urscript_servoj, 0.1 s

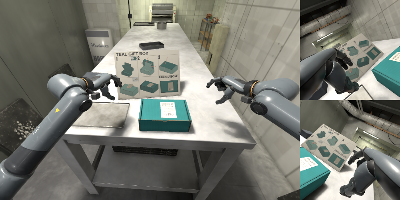R joints 20 73 -16 116 65 -35 25, 640 -263 197, 39 32 -87, 84 27 47, 44, tips 16 5 123, 27 87 125, 6 44 75, -13 40 67. L joints 22 44 -12 122 39 -58 28, 631 184 201, 40 -29 -87, -85 23 -47, 50, tips 17 -14 124, 27 -80 125, 6 -80 125, -13 -41 67. Torso joints 714. Base. Head 3 38. Camera 136 4 542, 79 4 -62, 5 -100 0
servoj([0.3508, 1.2811, -0.2801, 2.0214, 1.1295, -0.6048, 0.4323]) # right
rq_move(138) # right
set_thumb([0.016, 0.005, 0.123]) # right
set_index([0.027, 0.087, 0.125]) # right
set_middle([0.006, 0.044, 0.075]) # right
set_ring([-0.013, 0.040, 0.067]) # right
servoj([0.3801, 0.7744, -0.2026, 2.1207, 0.6846, -1.0200, 0.4882]) # left
rq_move(123) # left
set_thumb([0.017, -0.014, 0.124]) # left
set_index([0.027, -0.080, 0.125]) # left
set_middle([0.006, -0.080, 0.125]) # left
set_ring([-0.013, -0.041, 0.067]) # left
set_torso([0.714])
set_base([0.000, 0.000, 0.0000])
set_head([0.0454, 0.6628])

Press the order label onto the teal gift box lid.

servoj([0.3295, 1.2899, -0.2597, 2.0227, 1.1000, -0.6026, 0.4594]) # right
set_thumb([0.017, 0.005, 0.123]) # right
set_middle([0.006, 0.044, 0.074]) # right
set_ring([-0.013, 0.040, 0.066]) # right
servoj([0.3799, 0.7744, -0.2029, 2.1201, 0.6838, -1.0199, 0.4882]) # left
rq_move(122) # left
set_index([0.026, -0.080, 0.125]) # left
set_ring([-0.013, -0.041, 0.066]) # left
set_base([0.000, 0.000, -0.0001])
